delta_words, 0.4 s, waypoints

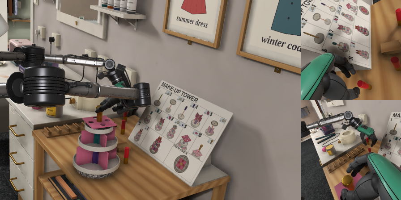R -117 449 1189, -76 62 19, 25 0 97, 37, tips 15 21 124, 24 73 125, 7 72 126, -10 40 61, -22 40 54. L -48 587 1524, 0 100 0, -91 0 42, 29, tips 15 -25 125, 24 -69 125, 6 -69 125, -10 -40 66, -22 -39 60. Base. Camera 1432, 4 32 95, 99 -11 0

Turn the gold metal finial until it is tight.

R left 1 up 1 away 3 tipaway 1 ccw 38 tipright 5 open 1t500500500i500499500m500500500r500500503l501499503 L left 1 down 1 tipaway 0 close 1t500499500m500500500r500500500l500500500 B500500500
